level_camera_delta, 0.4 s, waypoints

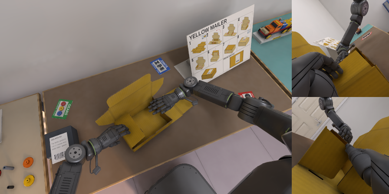R 58 777 317, -51 78 -36, -68 -63 -38, 21, tips 38 90 62, 22 118 85, 3 129 85, -15 122 82, -34 103 72. L -118 706 173, 41 87 28, -67 50 -55, 52, tips 13 -6 104, 18 -72 105, 3 -70 104, -11 -73 102, -23 -75 92. Base. Camera 793, -2 89 46, 100 3 0

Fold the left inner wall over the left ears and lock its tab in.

R501510499499500498505t509495504i500502497r500500500l498495505 L519509515479500525495t500493500i500503500m501500500r500502500l500502500 B500500500
